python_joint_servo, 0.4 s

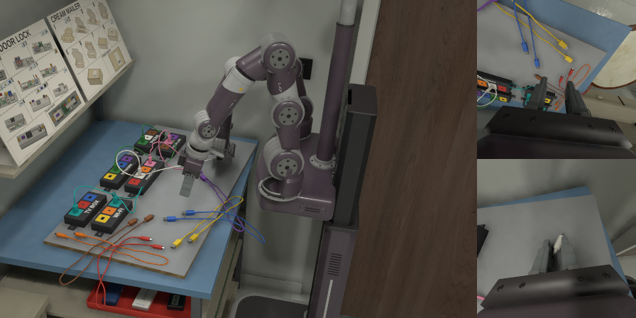R joints -22 19 67 90 -69 54 -4, 321 -263 34, 5 -79 -61, -100 -5 -1, 21. L joints 18 4 -2 145 10 20 -21, 331 263 203, 24 2 -97, -10 99 -1, 36. Torso joints 748. Base. Camera -19 1512 1074, 14 -85 -51, -98 -19 6
right.servo_j([-0.386, 0.340, 1.162, 1.563, -1.196, 0.939, -0.072])
right.gripper.move(0.021)
left.servo_j([0.312, 0.070, -0.043, 2.535, 0.167, 0.347, -0.360])
left.gripper.move(0.036)
torso.move(0.748)
base.move(0.000, 0.000, 0.000)

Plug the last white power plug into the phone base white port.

right.servo_j([-0.361, 0.332, 1.171, 1.568, -1.222, 0.930, -0.066])
right.gripper.move(0.017)
left.servo_j([0.311, 0.070, -0.044, 2.535, 0.166, 0.348, -0.358])
